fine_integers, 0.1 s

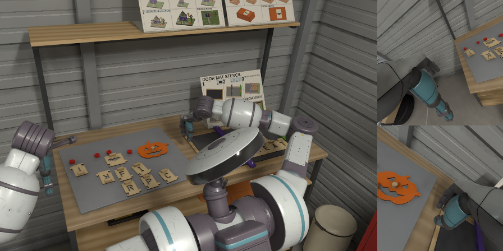R 804 -224 82, -1 0 -100, 100 0 -1, 23, tips 21 36 154, 30 80 155, 6 80 155. L 455 476 303, 0 1 -100, -97 -26 0, 119, tips 21 14 152, 30 -130 154, 6 -130 154. Base. Camera -449 439 1021, 75 -40 -53, -44 -90 6
80404,-22440,8192,-22140,-22216,150,2319,2143,3618,15353,2982,7972,15465,561,7982,15464,45487,47591,30304,-24859,19098,110,11900,2138,1352,15194,2994,-12959,15360,579,-13011,15448,0,0,0

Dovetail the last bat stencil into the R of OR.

81286,-16909,8192,-22130,-22246,104,2278,2155,3620,15358,2979,7932,15497,538,7986,15501,45500,47597,30326,-24863,19104,82,11900,2137,1351,15194,2994,-12958,15361,579,-13009,15449,8,13,3
